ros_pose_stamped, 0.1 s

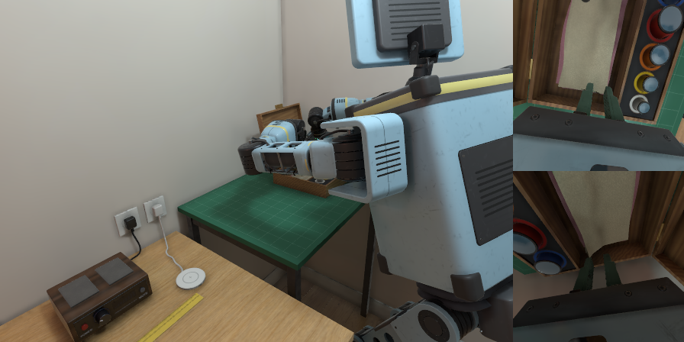R 651 -135 945, 15 -34 -93, 92 39 1, 20. L 563 44 934, 13 -29 -95, -92 -39 -1, 20. Base. Camera -427 717 1411, 84 -38 -37, -44 -90 -6
right_pose: {position: {x: 0.6505, y: -0.1354, z: 0.9446}, orientation: {x: 0.542, y: 0.819, z: -0.100, w: 0.159}}
right_gripper: {position: 0.0200}
left_pose: {position: {x: 0.5627, y: 0.0439, z: 0.9344}, orientation: {x: 0.822, y: -0.547, z: 0.135, w: 0.084}}
left_gripper: {position: 0.0204}
base: {forward: 0.0000, left: 0.0000, turn_left: 0.000}

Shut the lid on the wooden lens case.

right_pose: {position: {x: 0.6618, y: -0.1204, z: 0.9897}, orientation: {x: 0.547, y: 0.817, z: -0.075, w: 0.168}}
right_gripper: {position: 0.0250}
left_pose: {position: {x: 0.5639, y: 0.0491, z: 0.9626}, orientation: {x: 0.810, y: -0.569, z: 0.127, w: 0.060}}
left_gripper: {position: 0.0245}
